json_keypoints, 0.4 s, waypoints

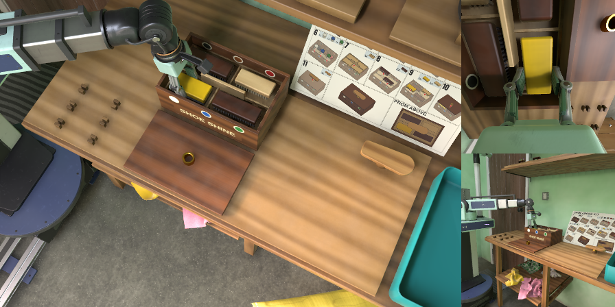R 583 319 102, 21 0 -98, 0 -100 0, 45. Base. Camera 988 -167 1236, -18 31 -93, 89 46 -2
{"arm": {"points": [558.4, 318.7, 219.5, 583.1, 351.3, 102.1, 583.4, 286.5, 102.1]}, "base": [0.0, 0.0, 0.000]}

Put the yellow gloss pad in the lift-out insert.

{"arm": {"points": [558.3, 319.3, 218.9, 582.9, 356.2, 101.3, 583.1, 281.3, 101.7]}, "base": [0.0, -0.7, 0.000]}
